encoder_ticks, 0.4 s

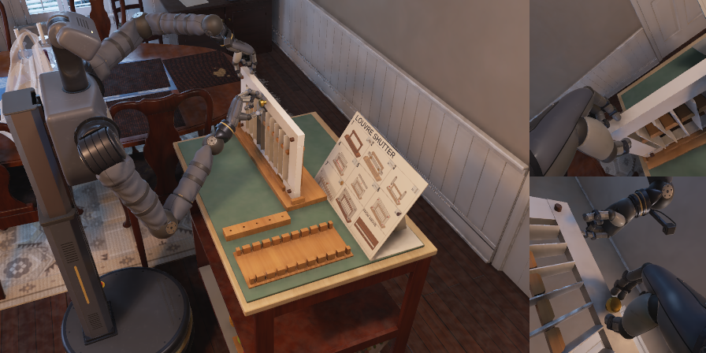R joints 19 5 -29 108 -59 -11 27, 617 -18 288, 100 -1 -3, 3 59 81, 30, tips 15 24 124, 24 69 125, 7 69 125, -10 40 62, -22 39 56. L joints 106 38 -91 90 72 -76 55, 638 163 319, 3 0 -100, -100 0 -3, 18, tips 15 -23 124, 15 -70 126, 6 -43 74, -10 -40 66, -21 -39 59. Torso joints 733. Base. Camera 47 -1435 1191, 30 72 -63, 92 -39 -1
2259,2101,1716,3272,1380,1924,2353,30,15,24,124,24,69,125,7,69,125,-10,40,62,-22,39,56,3252,2478,1017,3074,2865,1184,2673,18,15,-23,124,15,-70,126,6,-43,74,-10,-40,66,-21,-39,59,733,0,0,2048

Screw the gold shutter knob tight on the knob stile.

2464,2333,1496,3318,1692,1745,2114,30,15,24,124,24,69,125,6,69,125,-10,40,65,-21,39,58,3245,2476,1012,3066,2871,1184,2666,20,15,-24,125,14,-73,126,6,-44,74,-10,-40,66,-21,-39,60,732,0,0,2048
